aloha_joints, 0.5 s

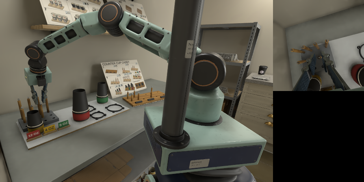R joints -51 62 26 59 -46 47 51, 410 653 133, 32 25 -91, 60 -80 0, 21. Torso joints 393. Camera -369 276 445, 93 -16 -33, -16 -99 4
[-0.892, 1.075, 0.462, 1.029, -0.802, 0.824, 0.885, 0.15, 0.393]

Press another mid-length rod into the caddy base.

[-0.901, 1.100, 0.457, 0.995, -0.802, 0.835, 0.873, 0.00, 0.393]
